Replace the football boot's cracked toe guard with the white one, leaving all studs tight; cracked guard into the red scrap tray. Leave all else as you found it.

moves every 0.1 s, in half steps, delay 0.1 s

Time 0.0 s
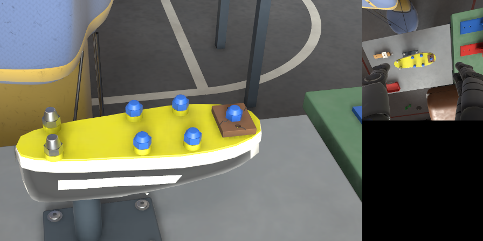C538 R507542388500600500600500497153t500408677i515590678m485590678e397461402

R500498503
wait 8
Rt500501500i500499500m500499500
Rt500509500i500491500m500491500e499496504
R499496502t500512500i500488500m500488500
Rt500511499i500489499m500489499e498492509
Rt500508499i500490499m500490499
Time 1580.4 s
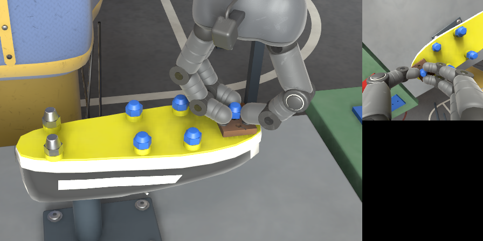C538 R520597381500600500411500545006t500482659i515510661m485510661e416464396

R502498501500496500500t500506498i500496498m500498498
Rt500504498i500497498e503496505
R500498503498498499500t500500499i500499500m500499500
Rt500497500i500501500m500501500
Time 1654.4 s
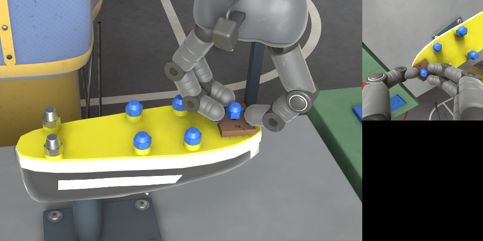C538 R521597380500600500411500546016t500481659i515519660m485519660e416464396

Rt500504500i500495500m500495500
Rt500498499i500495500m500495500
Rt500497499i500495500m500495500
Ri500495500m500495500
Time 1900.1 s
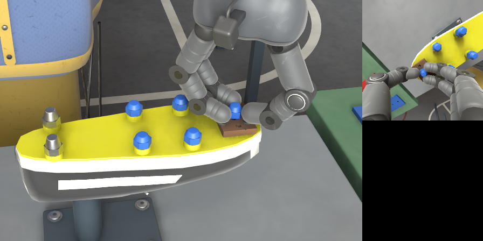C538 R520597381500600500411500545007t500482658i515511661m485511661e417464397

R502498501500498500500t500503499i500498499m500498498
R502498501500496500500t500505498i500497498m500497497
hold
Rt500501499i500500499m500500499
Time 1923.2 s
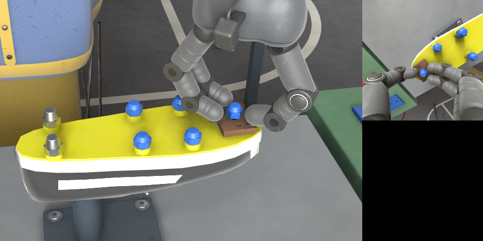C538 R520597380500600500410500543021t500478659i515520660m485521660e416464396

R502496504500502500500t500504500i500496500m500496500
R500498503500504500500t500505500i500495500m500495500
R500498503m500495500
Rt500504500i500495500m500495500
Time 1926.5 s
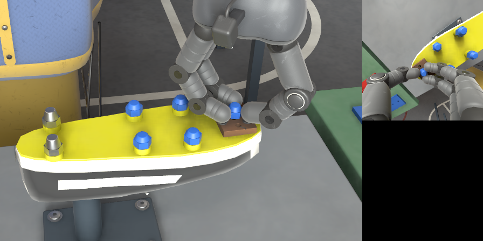C538 R520597381500600499410501544006t500483659i515512660m485510661e416464396

R502500501500498500500t500505498i500496498m500498497
R502498501500498500500t500502499i500498499m500498499
Rt500499500i500500501m500499500
R499498502t500498501i500501501m500501501
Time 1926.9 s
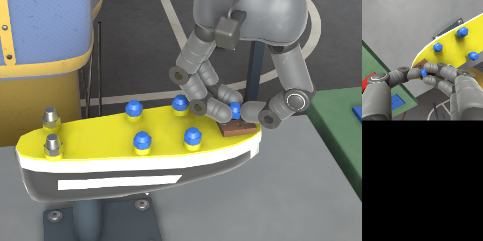C538 R521597381500600500410501543005t500484658i515512660m485511661e416464396

Rt500496500i500503500m500502500
Rt500496500i500504500m500504500
Rt500495500i500505500m500505500
Ri500507500m500510500
Rm500509500
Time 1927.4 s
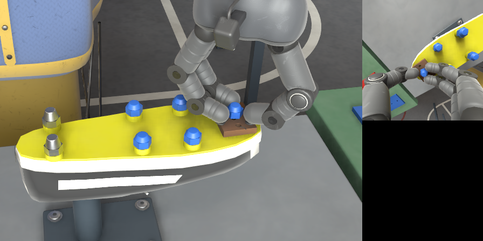C538 R521597381500600500410501543013t500480658i515515660m485514661e416464396

Rm500505500
Ri500501500m500501500
Rm500499500
hold
R500498503500502500500
R500498503500504500500t500504501i500496500m500495500
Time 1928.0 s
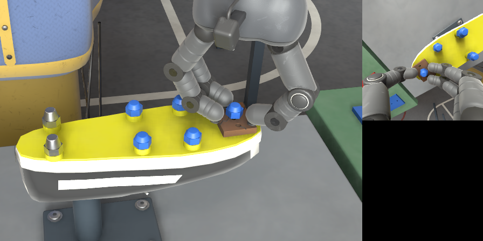C538 R521597381500600500410500543021t500478658i515521660m485521660e416464396

Rt500505501i500495500
Rt500505500i500495500m500494500
Rt500504500i500495500m500494500
Rt500503500i500495500m500494500
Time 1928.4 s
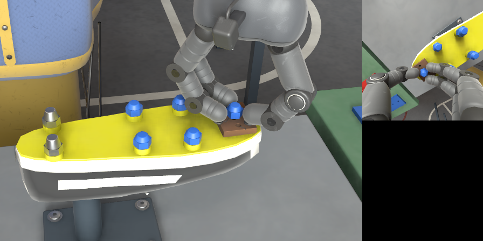C538 R521597381500600500411500545012t500482659i515516660m485517660e416464396

Rt500503500i500495500m500494500
Rt500499500i500495500m500494500
Rt500500499i500499499m500499499
Rt500502498i500499498m500499498
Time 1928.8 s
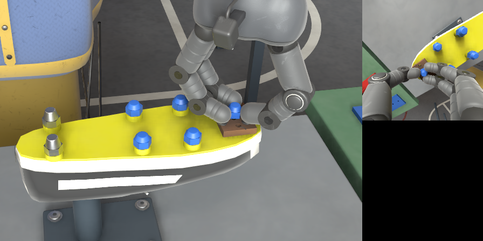C538 R520597381500600500410500545005t500483659i515511661m485511661e416464396

R500498503500498500500t500505497i500498498m500498498
Rt500505497i500497498m500497498
R499496502500496500500t500503498e505496507
Rt500501500i500499500m500499500
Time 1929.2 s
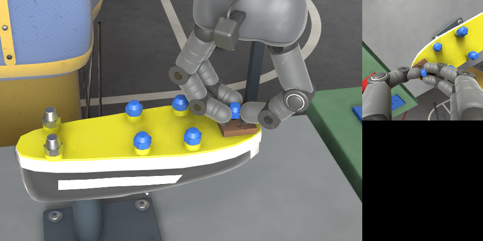C538 R521597381500600500410500543004t500485658i515511660m485511660e416464396

Rt500499500i500501500m500501500
Rt500497500i500503500m500503500
Rt500496500i500504500m500504500
Rt500495500i500505500m500505500
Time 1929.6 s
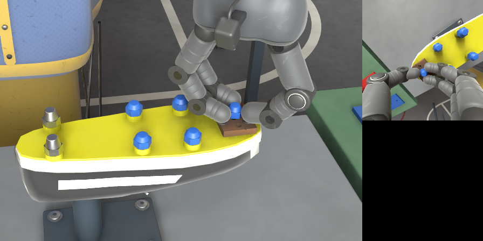C538 R521597381500600500409500542009t500482659i515514660m485513660e417463397

R500498503t500496500i500507500m500509500
Rm500506500
hold
hold
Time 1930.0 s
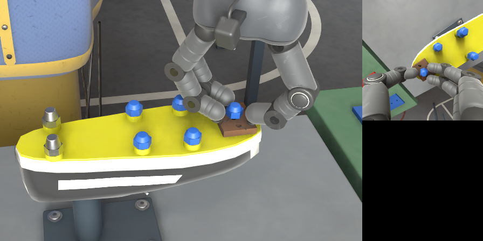C538 R521597381500600500409500543020t500478658i515520660m485521660e417463397

hold
R499498502500504500500
R499498502500506500500t500505500i500496500m500495500
Rt500506500i500495500
Ri500495500m500495500
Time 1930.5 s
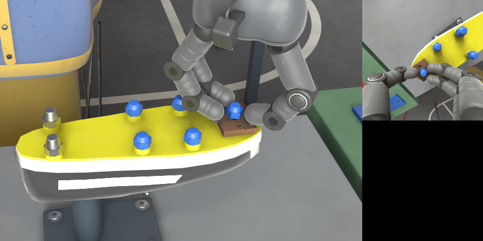C538 R521597381500600500411500545016t500480659i515519660m485519660e416463396

Rt500504500i500495500m500494500
Rt500503500i500495500m500495500
Rt500498500i500495500m500494500
Ri500495500m500494500
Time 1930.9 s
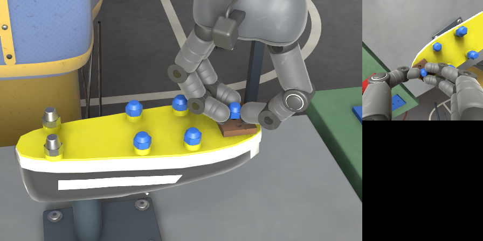C538 R521597381500600500411500545006t500484659i515513660m485513661e416463396

Rt500500499i500500499m500499499
Rt500503499i500499499m500499498
R502500501500498500500t500505498i500498498m500498497
R500498500500496500500t500505497i500497498m500496497
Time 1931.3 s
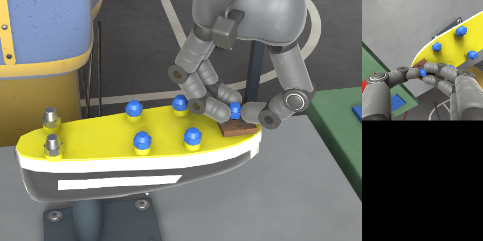C538 R521597381500600500410500544005t500484658i515512660m485511660e416464396

Rt500503499i500498499m500497499
R499498502499498502500t500501500i500499500m500499500
Rt500498501i500501501m500501501
Rt500497500i500503500m500503500
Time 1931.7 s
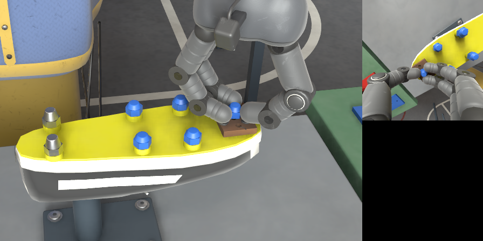C538 R521597381500600500410500543004t500484658i515511660m485511660e417463397

Rt500495500i500504500m500504500
Rt500495500i500505500m500505500
Ri500507500m500509500
Rm500509499
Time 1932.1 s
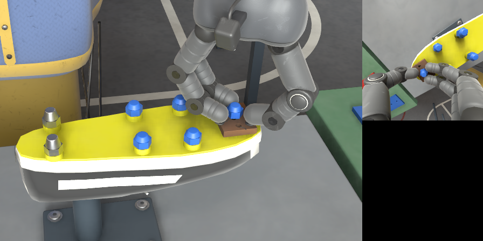C538 R520597381500600500410500543014t500479658i515516660m485515660e417463397

Rm500506500
Rm500501500
hold
Rm500498500
R500496503500502500500
R500496503500504500500t500505500i500496500m500496500
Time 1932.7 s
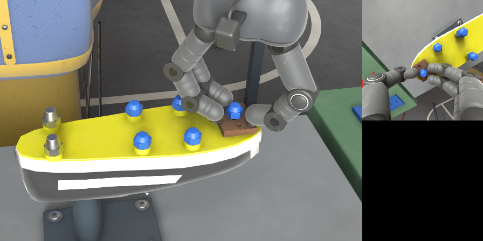C538 R520597381500600500410500543020t500478658i515520660m485521660e417463397

Rm500495500
Ri500495500m500495500
Rt500503500i500495500m500495500
Rt500503500i500495500m500495500
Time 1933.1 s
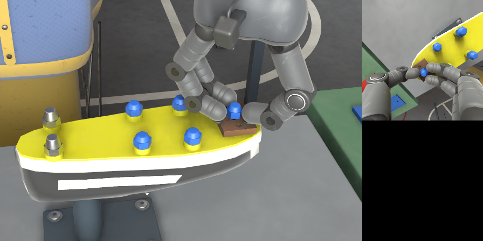C538 R521597381500600500410500544012t500482658i515517660m485517660e417463397

Rt500503500i500495500m500495500
Rt500498500i500495500m500495500
Rt500498500i500500501m500495500
Rt500500499i500499500m500498500
R502498501500498500500t500503499i500499499m500499499
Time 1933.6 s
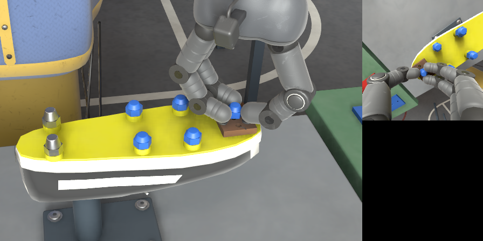C538 R520597381500600500410500544006t500483659i515511660m485511661e417463397

Rt500505498i500497498m500498498
R502498501500498500500t500503498
Rt500500499i500499500m500499500
Rt500497501i500501501m500500501
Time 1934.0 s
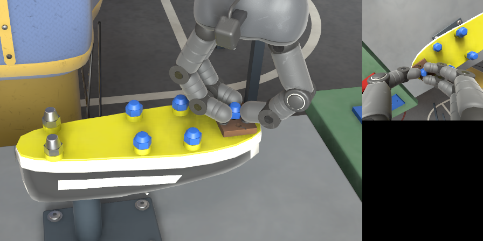C538 R521597381500600500410500543004t500485658i515511660m485511660e417463397

Rt500496501i500503501m500502501
Rt500495500i500504500m500503500
Rt500495500i500505500m500505500
Rt500496500i500509499m500510499
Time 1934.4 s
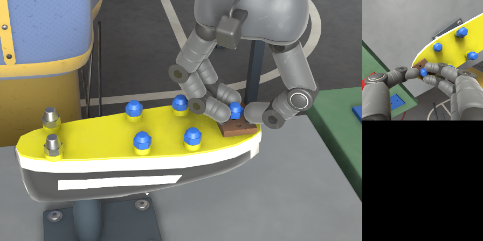C538 R521597381500600500410500543013t500479658i515515661m485514661e417463397

Rt500499500i500506499m500509499
Rm500505499
Rm500501500
Rm500499500
hold
R498500503
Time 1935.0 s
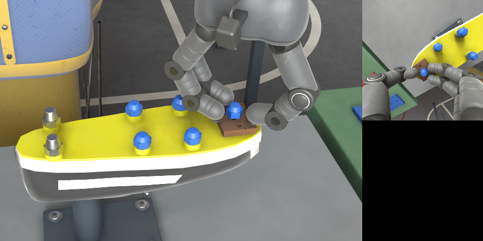C538 R521597381500600500410500543021t500478658i515521660m485521660e417463397

R498500503500502500500t500504500i500496500m500496500
R499498502500504500500t500505500m500495500
Ri500496500m500495500
Rt500503500i500496500m500495500
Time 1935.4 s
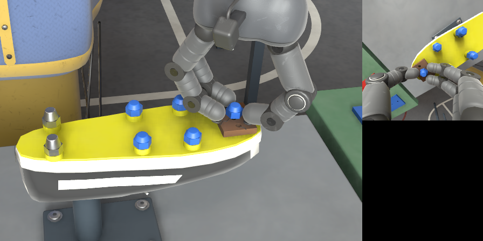C538 R520597381500600500411500545012t500482658i515517660m485517660e417464396

Rt500503500i500496500m500495500
Rt500503500i500496500m500495500
Rt500498500i500496500m500495500
Ri500496501m500495500
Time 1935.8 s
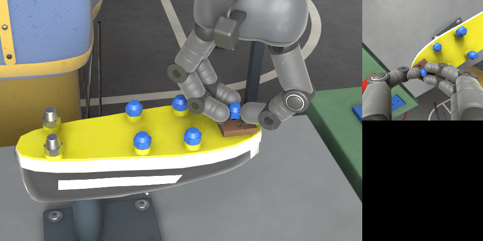C538 R521597381500600500411500545006t500484659i515513660m485513661e417464396

R499498502498498499500i500495500m500494499
Rt500501500i500500499m500499499
R500498503500498500500t500503499i500500499m500498498
R502498501500498500500t500504499i500500499m500498498
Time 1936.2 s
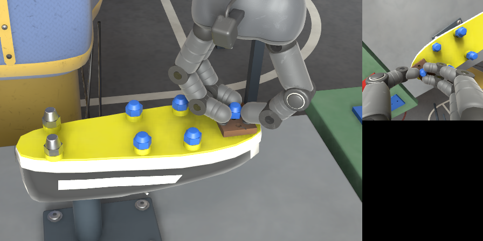C538 R520597381500600499410500544006t500482659i515511660m485510661e416463397

R502498501500498500500t500501499i500501500m500501499
Rt500497500i500506500m500506500
Rt500494500i500509500m500509500
R499498502i500508500m500509500
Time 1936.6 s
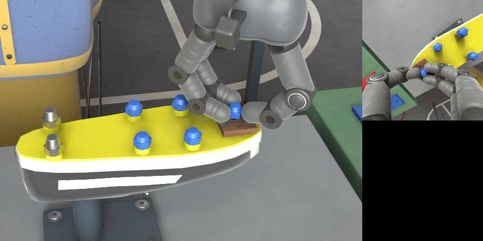C538 R521597381500600500410500543010t500482658i515514660m485514660e417463397

hold
Rm500502500
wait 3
R500498503500502500500
R500498503500504500500t500505500i500496500m500496500
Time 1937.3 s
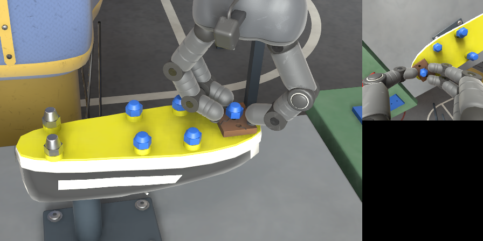C538 R520597381500600500410500543021t500478658i515521660m485521660e417463397

R500498503500504500500t500506500i500495500m500495500
Rm500495500
Rt500503500i500495500m500495500
Rt500503500i500495500m500495500
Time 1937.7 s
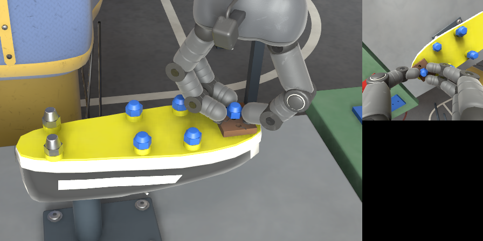C538 R521597381500600500411500545011t500483658i515517660m485516660e417464396

Rt500498500i500495500m500495500
Ri500495500m500495500
Ri500501500m500495500
Rt500502499i500500499m500499499
R502498501500498500500t500504499i500498499m500499498
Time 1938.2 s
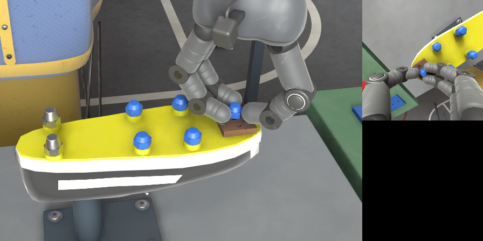C538 R520597381500600500411500545007t500482658i515511660m485510661e417464396

R502498501500496500500t500506498i500496498m500498497
R499498502500496500500t500503499i500498499m500498499
R499498502t500499500i500500499m500499500
Rt500497500i500502500m500501501
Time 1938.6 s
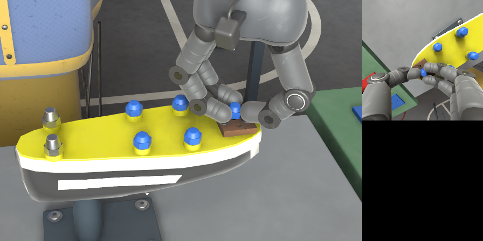C538 R521597381500600500410500543004t500485658i515511660m485511660e417463396

Rt500496500i500503500m500502500
Rt500495500i500504500m500504500
Rt500495500i500505500m500505500
Ri500506500m500510500
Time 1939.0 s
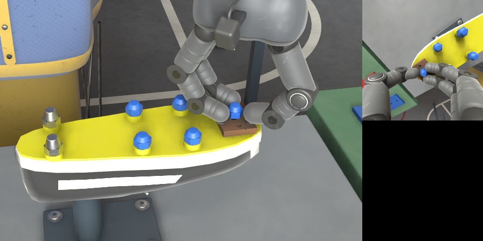C538 R521597381500600500410500543014t500479658i515516659m485514660e417463396

Rt500499501m500508500
Rm500504500
hold
hold
R500498503500502500500
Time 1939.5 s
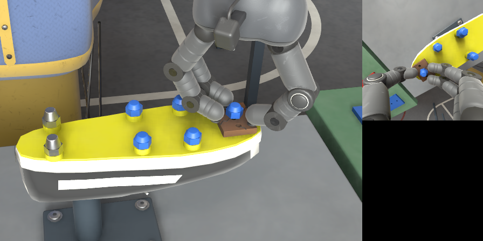C538 R521597381500600500410500543021t500478659i515520660m485521660e417463396

R500498503500504500500t500506500i500496501m500496500
R500498503500504500500m500495500
Rt500506500i500495501m500495500
Rt500504500i500495500m500495500
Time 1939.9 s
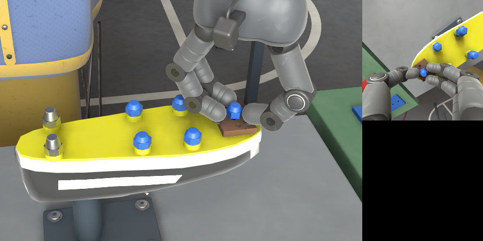C538 R521597381500600500411500545011t500483659i515516661m485517660e417464396

Rt500503500i500494500m500495500
R499498502t500498500i500494500m500495500
R499498502t500497499i500499499m500495499
Rm500494499
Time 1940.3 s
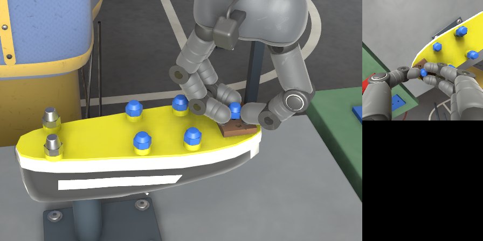C538 R520597381500600500411500545007t500482659i515512661m485511660e417464396

Rt500502499i500498499m500499499
R502498501500498500500t500505499i500496499m500499499
R502498501500496500500t500506498i500495498m500497498
Rt500503498i500497498m500498498
R499498502500498500500t500500499i500499500m500499500
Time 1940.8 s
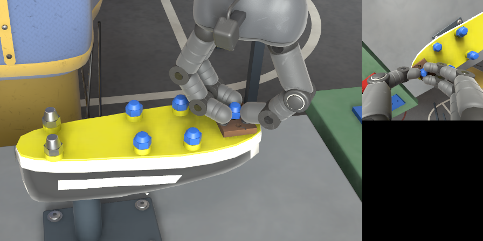C538 R521597381500600500410500543004t500485658i515511660m485511660e417464396

Rt500498500i500501500m500501500
Rt500497500i500503500m500502500
Rt500496500i500504500m500504500
Rt500495500i500505500m500505500
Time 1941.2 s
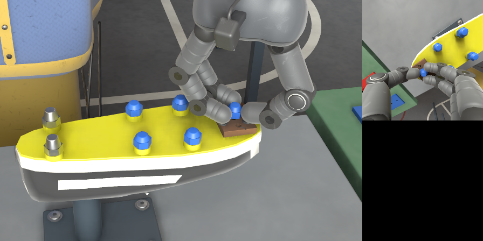C538 R521597381500600500410500543007t500483658i515512660m485512660e417464396

Rt500496500i500508500m500509500
Ri500506500
Rm500504500
hold
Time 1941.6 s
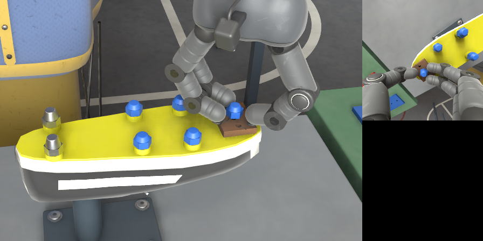C538 R521597381500600500410500543019t500478658i515519660m485520660e417464396

hold
R500498503500502500500
R500496503500504500500t500505501i500496500m500496500
Rt500506501i500495500m500495500
R500498503498502499500i500495500m500495500
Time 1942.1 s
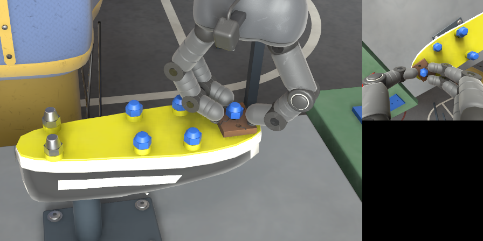C538 R521597381500600500410500544019t500479658i515520660m485520660e417464396

Rt500504500i500495500m500495500
Rt500503500i500495500m500495500
Rt500498500i500495500m500495500
Ri500495500m500495500
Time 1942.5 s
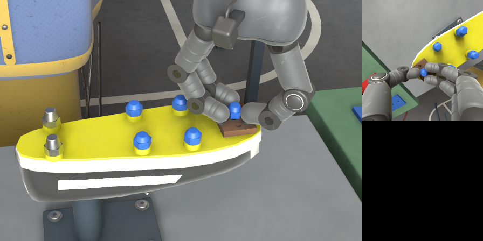C538 R521597381501600500411501545007t500484659i515514660m485514660e416464396

Ri500500499m500495500
Rt500501499i500499499m500499499
R502498501500498500500t500504498i500498498m500499498
R502498501500496500500t500506497i500496498m500498497
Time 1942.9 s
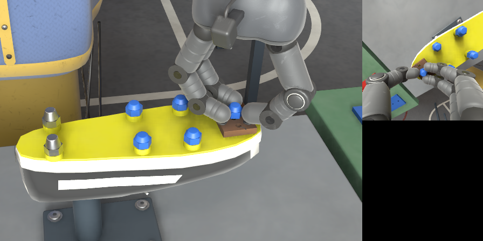C538 R520597381501600500411501545007t500482659i515512660m485510661e416464396

Rt500504498m500497498
R500496503499498502500t500501499i500499499m500500499
Rt500496500i500505500m500506500
Rt500494501i500509500m500509500
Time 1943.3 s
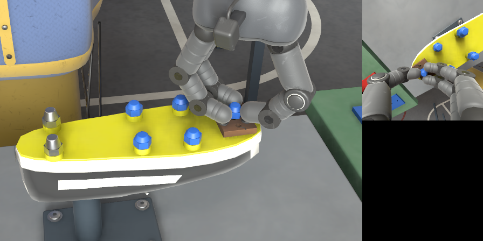C538 R521597381500600499410500543004t500485658i515511660m485511660e417463396

R499498502t500494501i500509500m500509501
hold
Ri500502500m500502500
hold
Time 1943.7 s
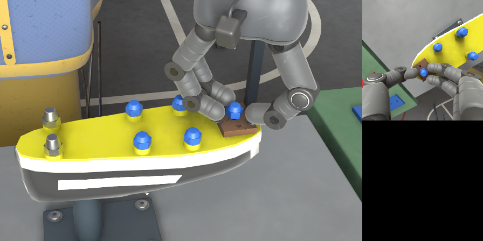C538 R521597381500600499410500543020t500478659i515520660m485520660e417463397

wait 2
R500498503500502500500
R499498502500504500500t500505500i500496500m500496500
Rt500506500i500495500m500495500
R500498503500502500500i500495500
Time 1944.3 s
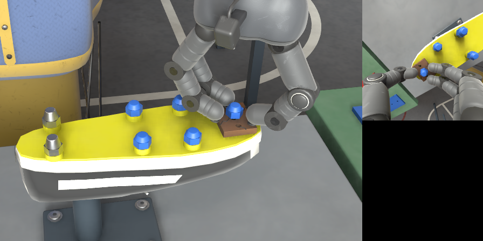C538 R521597381500600499410500544019t500479659i515520660m485520660e417464396

R500498503t500504500i500495500m500495500
Rt500503500i500495500m500495500
Rt500499500i500495500m500495500
Rt500498500i500495500m500495500
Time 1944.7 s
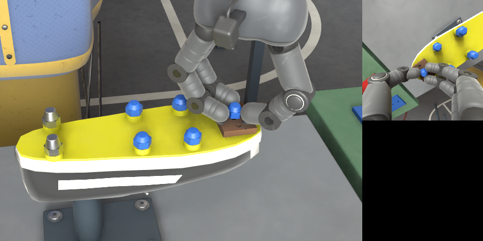C538 R521597381500600499411500545006t500484659i515513660m485513660e417464396

Ri500500499m500495500
R502498501500498500500t500501500i500499500m500499500
R502498501t500503499i500498499m500499499
R502498501500498500500t500505498i500496499m500498498
R499498502500496500500t500505497i500496497m500497497
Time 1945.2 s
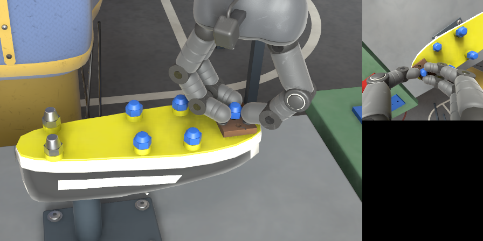C538 R521597381500600500410500544006t500483659i515512660m485511661e417464396

Rt500501498i500499498m500500498
Rt500497500i500505500m500505500
Rt500494501i500509501m500509501
Rt500494501i500509501m500509501
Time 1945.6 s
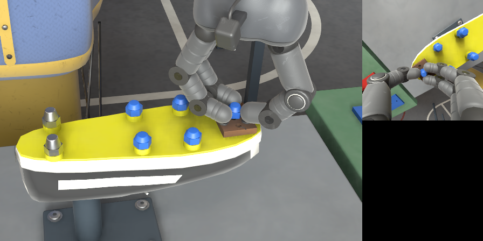C538 R521597381500600500409500542008t500483658i515513660m485513660e417463396

hold
R500498503
hold
hold
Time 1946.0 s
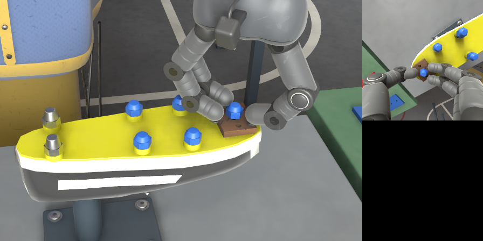C538 R521597381500600500409500543021t500478659i515521660m485521660e417463397

hold
R502498501500504500500
R502498501500506500500t500506500i500495500m500495500
hold
R499498502500502500500t500506500i500495500m500494500
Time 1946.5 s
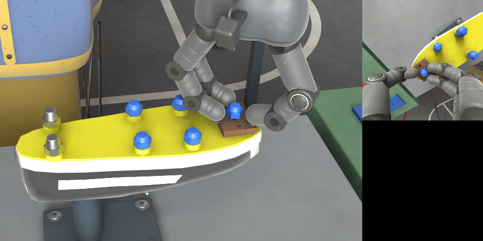C538 R521597381500600500411500545014t500482659i515518660m485518661e417464396

Rt500504500i500494500m500494500
Ri500495500m500494500
Rt500498500i500494500m500494500
Ri500494499m500500499
